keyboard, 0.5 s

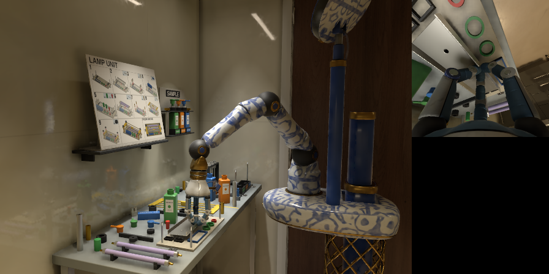R -32 391 1107, -4 99 -11, 13 -11 -99, 0, tips 0 -6 145, 8 4 145, -5 3 146. Base. Camera 430, 0 8 100, 100 0 0

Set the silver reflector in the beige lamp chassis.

> a1 f4 w3 i1 e1 j2 z30
